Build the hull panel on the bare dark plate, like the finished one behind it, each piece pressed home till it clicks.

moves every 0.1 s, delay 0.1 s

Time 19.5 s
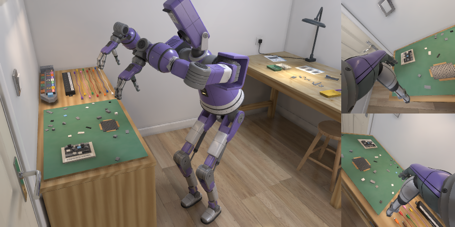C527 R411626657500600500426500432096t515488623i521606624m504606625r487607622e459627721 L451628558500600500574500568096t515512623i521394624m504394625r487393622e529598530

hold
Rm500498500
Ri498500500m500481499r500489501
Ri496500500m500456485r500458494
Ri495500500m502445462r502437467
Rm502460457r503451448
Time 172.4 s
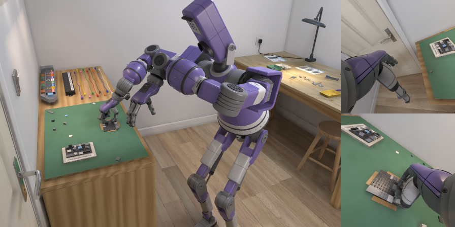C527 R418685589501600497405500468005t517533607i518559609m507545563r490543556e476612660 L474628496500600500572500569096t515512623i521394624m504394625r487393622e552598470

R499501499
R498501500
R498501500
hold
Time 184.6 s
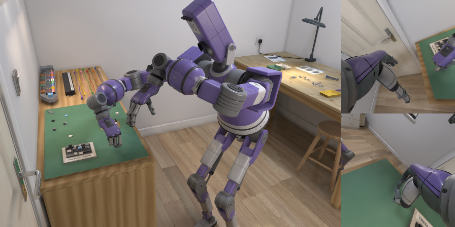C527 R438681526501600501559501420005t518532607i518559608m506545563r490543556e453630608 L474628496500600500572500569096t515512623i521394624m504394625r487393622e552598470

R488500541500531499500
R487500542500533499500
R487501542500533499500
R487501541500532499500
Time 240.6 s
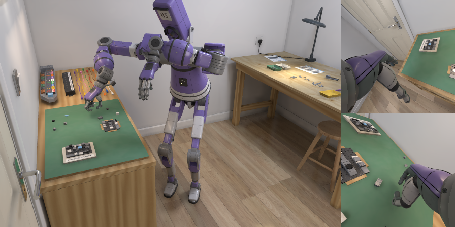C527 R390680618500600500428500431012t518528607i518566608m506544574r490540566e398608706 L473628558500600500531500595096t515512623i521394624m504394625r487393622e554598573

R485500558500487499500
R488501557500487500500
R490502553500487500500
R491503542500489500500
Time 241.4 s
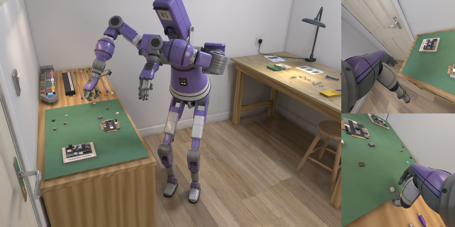C527 R379682655500600500452500413012t518528607i518566608m506544574r490540566e415580721 L473628558500600500531500595096t515512623i521394624m504394625r487393622e554597573

hold
hold
hold
hold
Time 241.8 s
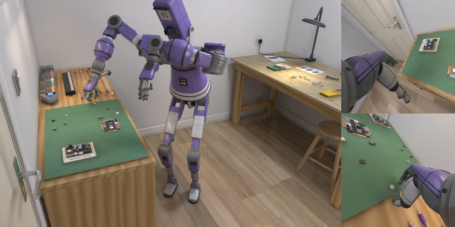C527 R379683656500600500453500412012t518528607i518566608m506544574r490540566e414579719 L473628558500600500531500595096t515512623i521394624m504394625r487393622e554597573

hold
R503506495
R506511490
R505512491
R502510496500500501500
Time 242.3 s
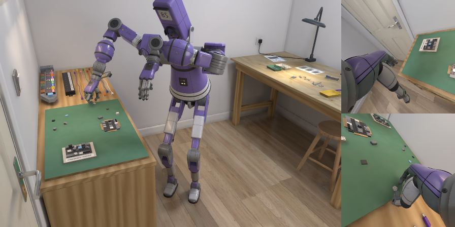C527 R380686654500600500453500412012t518528607i518566608m506544574r490540566e414584722 L473628558500600500531500595096t515512623i521394624m504394625r487393622e554597573

R501507499
R500505500
hold
Ri499500500
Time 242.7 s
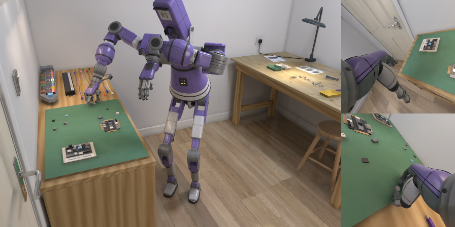C527 R381689653500600500453500412012t518528606i518566607m506544574r490540566e413590725 L473628558500600500531500595096t515512623i521394624m504394625r487393622e554597573

Rt500503500i500498500
Rt500505500i500496501
hold
Ri500496501
Rt500502500i501495500
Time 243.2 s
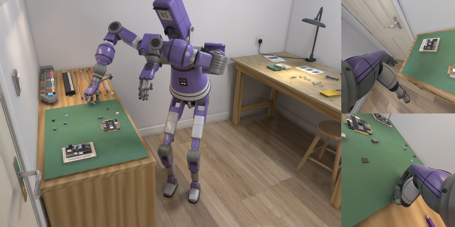C527 R381689653500600500453500412006t518532607i518562608m506544574r490540566e413590725 L473628558500600500531500595096t515512623i521394624m504394625r487393622e554597573

Ri501495500
Rt500502500i500498500
Rt500500499i500499499m500500499r500500499
Rt500501498i500498498m500500497r500500497
hold
R500500500t500502499i500497499m500500497r500500497
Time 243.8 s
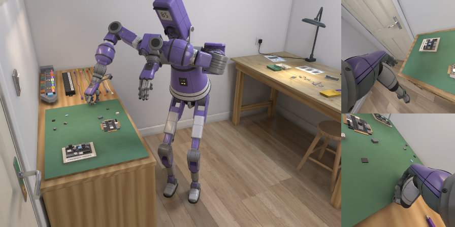C527 R381689653500600500453500412004t518533606i518559607m506544573r490540565e413590725 L473628558500600500531500595096t515512623i521394624m504394625r487393622e554597573

R500497500m500500497r500500497
R500492500m500500497r500500497
R500485500t500502499m500500497
R500481500m500500497r500501498
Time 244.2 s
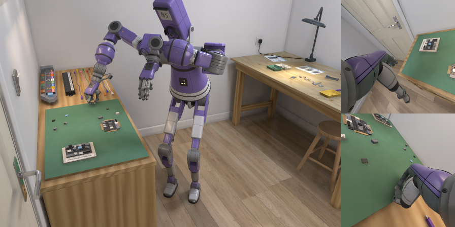C527 R381687653500600500453500412003t518533606i518559607m506544569r490540561e413588724 L473628558500600500531500595096t515512623i521394624m504394625r487393622e554597573

R500486500
R500495500
hold
hold
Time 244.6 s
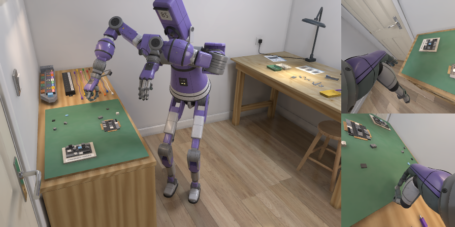C527 R381682653500600500453500412003t518533606i518559607m506544566r490541559e415582722 L473628558500600500531500595096t515512623i521394624m504394625r487393622e554597573

R502500493500502500500
R504500485500504499500
R506500473499507499500e493533510
R507500463500509500500e486540503
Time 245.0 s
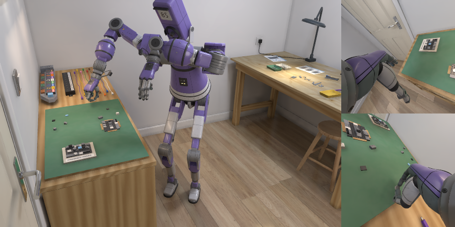C527 R382682651500600500450500413003t518533606i518559607m506544566r490541559e414585724 L473628558500600500531500595096t515512623i521394624m504394625r487393622e554597573

R508500452500511500500
R510499445499513500500
R514500441499513500500
R518500443500512500500
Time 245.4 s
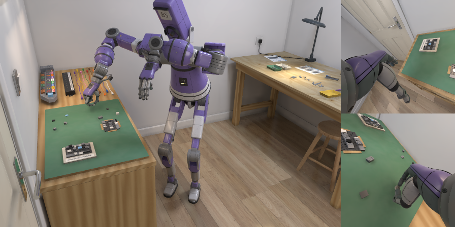C527 R385682632501600499438500422003t518533606i518559607m506544566r490541559e406601720 L473628558500600500531500595096t515512623i521394624m504394625r487393622e554597573

R524500448500512500500
R530500451499512500500
R537500453499512500500
R542500457499512500500
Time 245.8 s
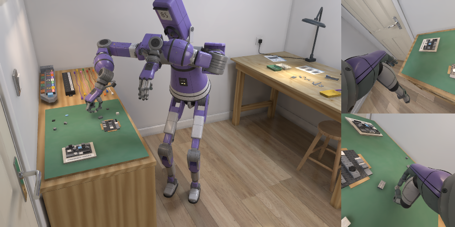C527 R395682610501600498425500434003t518533606i518559607m506544566r490541559e396614699 L473628558500600500531500595096t515512623i521394624m504394625r487393622e554597573

R545500464500512500500
R547500468500513500500e502524435
R546502471500513500500
R541503473499512500500
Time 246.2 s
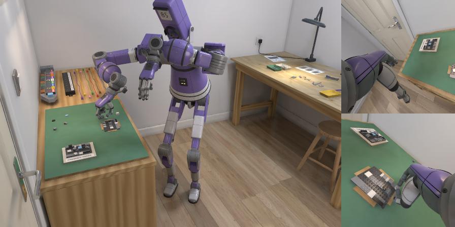C527 R414682594502600497414500448003t518533606i518559607m506544566r490541559e394626673 L473628558500600500531500595096t515512623i521394624m504394625r487393622e554597573

R531505479499510499500
R522507484500507500500
R511507491500504500500
R504506496
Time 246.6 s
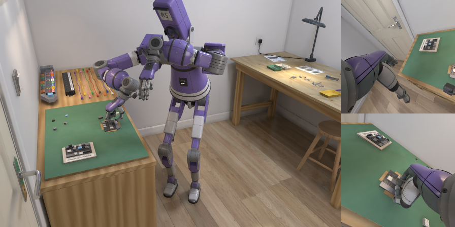C527 R427684585501600496408500461003t518533606i518559607m506544566r490541559e400634653 L473628558500600500531500595096t515512623i521394624m504394625r487393622e554598573

hold
hold
hold
hold
hold
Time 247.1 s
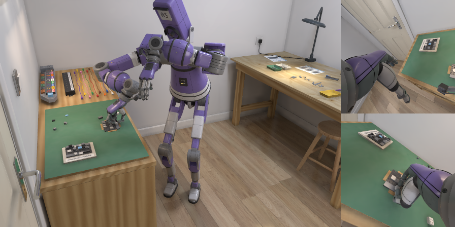C527 R428685584501600496407500462003t518533606i518559607m506544566r490541559e401635652 L473628558500600500531500595096t515512623i521394624m504394625r487393622e554598573

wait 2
R501502501500500501500
R502504501
R502504501500500501500
R500503500
hold
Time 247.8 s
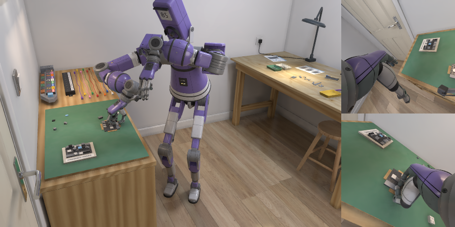C527 R429686585500600496407499462003t518533606i518559607m506544566r490541559e401636652 L473628558500600500531500595096t515512623i521394624m504394625r487393622e554598573

hold
R499501499
R498501499
R498501499
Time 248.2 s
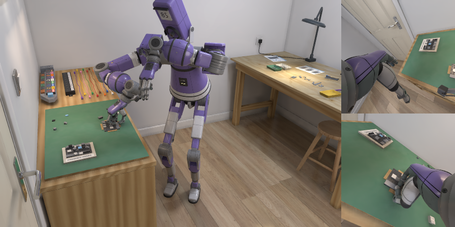C527 R429687584500600496407498462003t518533606i518559607m506544566r490541559e401636652 L473628558500600500531500595096t515512623i521394624m504394625r487393622e554598573

R498501500
hold
R499501500
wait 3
R500502500t500506498i501494498
R500503500t500506497i501494497
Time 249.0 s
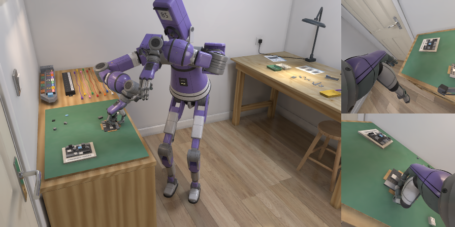C527 R428687584500600496407498462003t518533606i518559607m506544566r490541559e401636652 L473628558500600500531500595096t515512623i521394624m504394625r487393622e554598573

R500502500t500502499i500498499
R500501500501500500500t500499500i500501500
R501498500503500500500t500498500i500502500
R501495500504500500500
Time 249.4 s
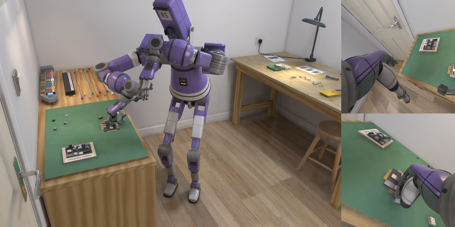C527 R428687584500600497407499462004t518533606i518559607m506544566r490541559e401636652 L473628558500600500531500595096t515512623i521394624m504394625r487393622e554598573

R500494499503500500500i500502500m500500501r500500501
Rm500500504r500499504
Rm500500506r500499505
Rt500502501i500498501m500500507r500499505
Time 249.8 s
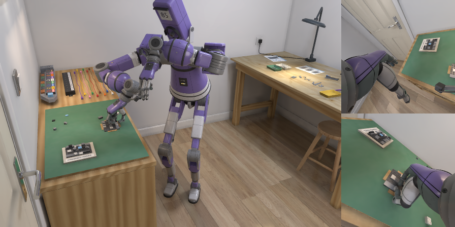C527 R428685584500600500407500462006t518531606i518562607m506543569r490540562e401635650 L473628558500600500531500595096t515512623i521394624m504394625r487393622e554598573

Rt500505501i500496501m500500504
Ri500496500
Ri501495500
Rt500502500i501495500
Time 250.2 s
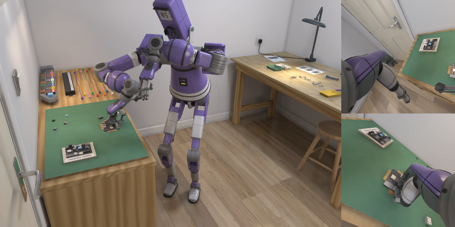C527 R428685584500600500407500462000t518536607i518558608m506543574r490540566e401635650 L473628558500600500531500595096t515512623i521394624m504394625r487393622e554598573

Ri501495500
Rt499502500i500495500
Rt500503500
R501500500t500504500
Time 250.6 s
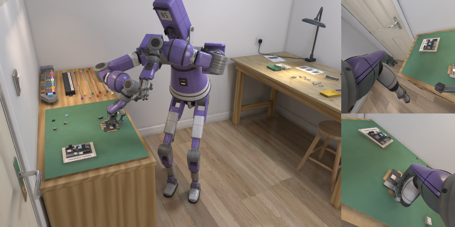C527 R428685584500600500407500462000t517538607i519552608m506543574r490540566e401635650 L473628558500600500531500595096t515512623i521394624m504394625r487393622e554598573

R503502502t500505499
R505504503t500504497i501496497
R504509502t501502498i501497498m500500497r500501498
R502514501t501504497i501495497r500500497
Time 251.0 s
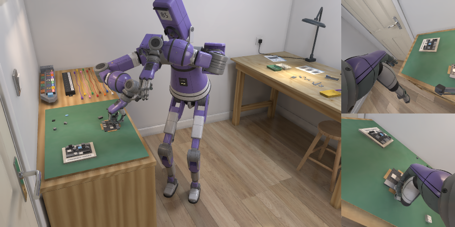C527 R429686585500600500407500462000t517541606i519551607m506543574r490540566e402635650 L473628558500600500531500595096t515512623i521394624m504394625r487393622e554598573

R502518501t502510495i502490495m500500497e501504500
R502521501t502515492i502486492m500500497r500500497
R502522501i503486493m500500497r500500497
Rm500500497r500500497
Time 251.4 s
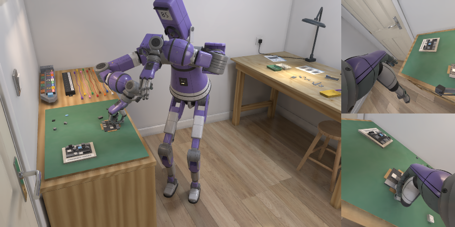C527 R429687585499600497407498463000t518540604i520551605m507544570r490540562e402636650 L473628559500600500531500595096t515512623i521394624m504394625r487393622e554598573

R499501498501500500500m500500497r500500497
Rm500500497
Rm500500497r500501498
Ri503487491m500500497
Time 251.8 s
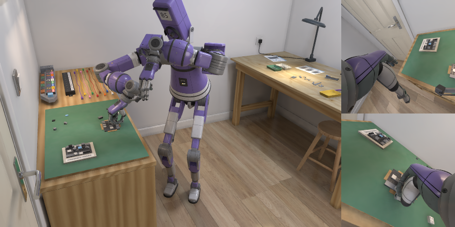C527 R429686584498600497407497463000t517541606i519550607m507544566r490540558e402636650 L473628558500600500531500595096t515512623i521394624m504394625r487393622e554598573

Rm500501498r500501499
R500502501t502512492i502489492m500501500
R500498501501499499500t501503497i500499497m500499503r500500503
R498494502500496499500t500491500i498511500m500499509r500500507
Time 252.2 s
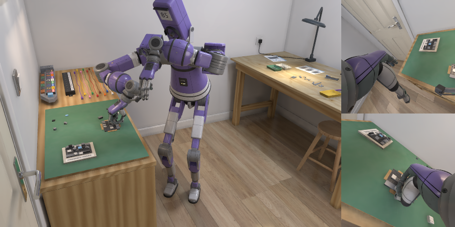C527 R429686584498600498407498463000t518541606i520550607m507544564r490541557e402636650 L473628558500600500531500595096t515512623i521394624m504394625r487393622e554598573

R495489503500491500500t500488501i498515501m500499509r500500507
R491489505500484500500t500489502r500499506
R486491506500477500500t500494501
R482494508500472500500m499501501
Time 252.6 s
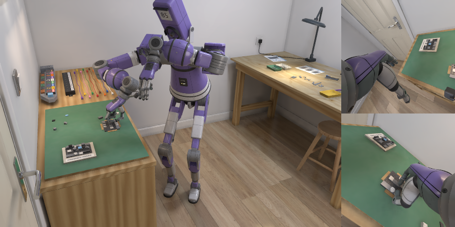C527 R426682586499600498415498448010t518529607i518565608m507543573r490540566e399633655 L473628558500600500531500595096t515512623i521394624m504394625r487393622e554598573

R481497510501468500500
R481499511501466500500
R480500512500465499500
R480501513500466499500
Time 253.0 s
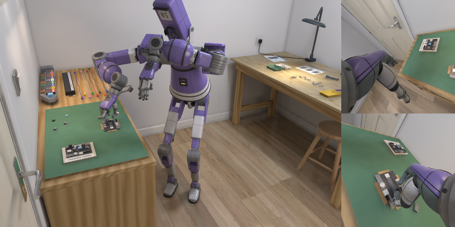C527 R419681590500600499447499415012t518528607i518566608m506544574r490540566e394625674 L473628558500600500531500595096t515512623i521394624m504394625r487393622e554598573

R480501513501466499500
R480500511501466500500
R480500510500466500500
R480500510500466500500
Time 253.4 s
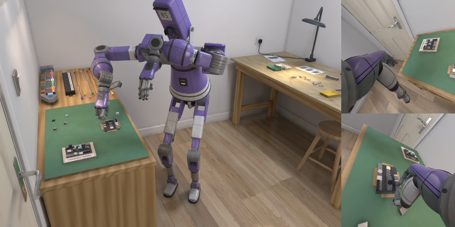C527 R411681594500600500492501400012t518528607i518566608m506544574r490540566e394619689 L473628558500600500531500595096t515512623i521394624m504394625r487393622e554598573

R480500511500466500500
R481500511500466500500
R481501511500466500500
R483501509500468500500
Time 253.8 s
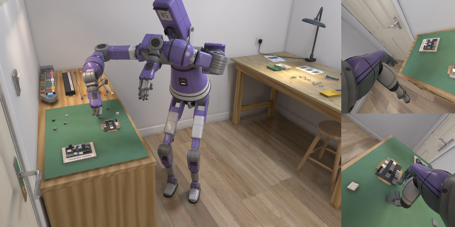C527 R402681599500600501539501408012t518528607i518566608m506544574r490540566e394617692 L473628558500600500531500595096t515512623i521394624m504394625r487393622e554598573

R487501508500472500500
R490502506500478500500
R494503504500487501500
R496503502500493501500e499498495
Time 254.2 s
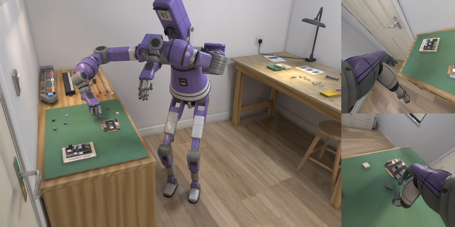C527 R397682602500600500568500427012t518528607i518566608m506544574r490540566e394620687 L473628558500600500531500595096t515512623i521394624m504394625r487393622e554598573

hold
R499500500500499500500
hold
R500500500
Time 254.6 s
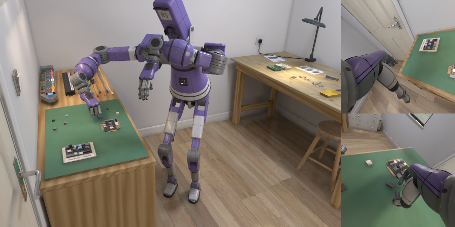C527 R396683602500600500571500430012t518528607i518566608m506544574r490540566e394619686 L473628558500600500531500595096t515512623i521394624m504394625r487393622e554597573

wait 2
R511503503500501500500
R521506506500502500500
R517509505
R507510502
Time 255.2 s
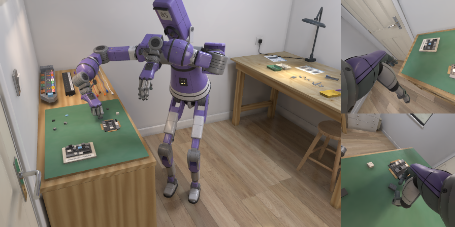C527 R400684603500600500570501429012t518528607i518566608m506544574r490540566e394619688 L473628558500600500531500595096t515512623i521394624m504394625r487393622e554597573

R501508500
R500505500
hold
hold
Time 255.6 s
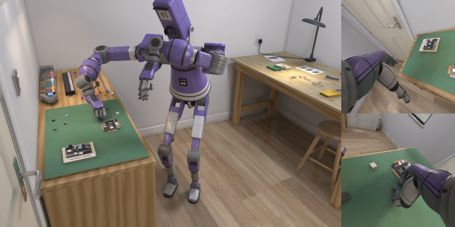C527 R402687604499600500570501429012t518528607i518566608m506544574r490540566e394619688 L473628558500600500531500595096t515512623i521394624m504394625r487393622e554597573

hold
Rt500505500i500495500
hold
Ri501495500
Rt500502500i501495500
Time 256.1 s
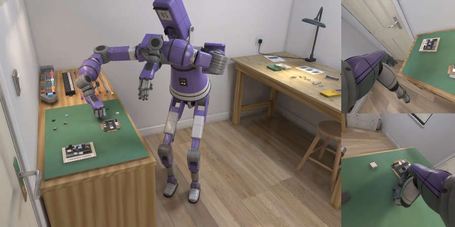C527 R402687604500600500570501429007t518532607i518563608m506544574r490540566e394619688 L473628558500600500531500595096t515512623i521394624m504394625r487393622e554597573

Ri501495500
Rt500498499i500499499
Rt500500498i500498498m500500499r500500499
Rt500503497i500496497m501500497r500500497
